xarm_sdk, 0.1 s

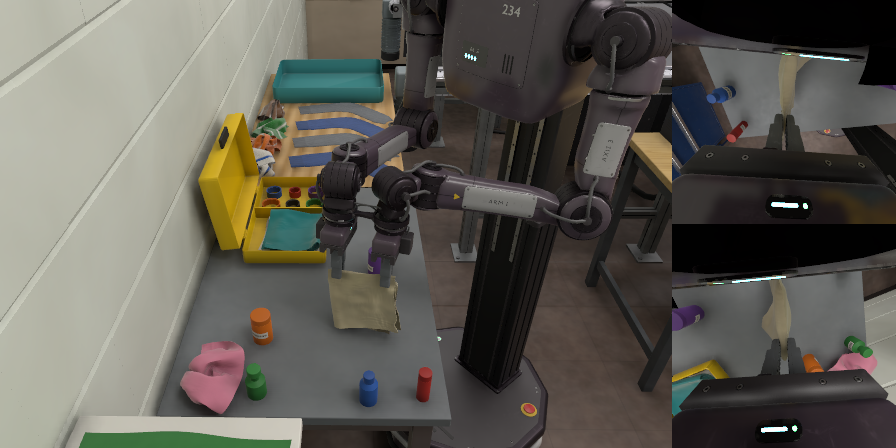R 466 -60 163, 10 6 -99, 82 56 12, 10. L 409 26 164, 11 6 -99, -82 -55 -12, 4. Base. Camera 996 616 905, -50 -64 -59, -78 62 -2
right.set_servo_cartesian([466.3, -60.0, 163.1, 173.2, 0.3, 124.0])
right.set_gripper_position(74)
left.set_servo_cartesian([409.1, 25.9, 163.7, -172.9, -0.4, -56.1])
left.set_gripper_position(34)
base.move(0.0, 0.0, 0.0)

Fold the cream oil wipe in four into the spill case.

right.set_servo_cartesian([467.1, -69.2, 173.4, 171.4, 0.5, 119.0])
right.set_gripper_position(39)
left.set_servo_cartesian([416.9, 21.3, 174.0, -170.8, -0.2, -61.1])
left.set_gripper_position(49)
base.move(0.1, 0.1, 0.0)
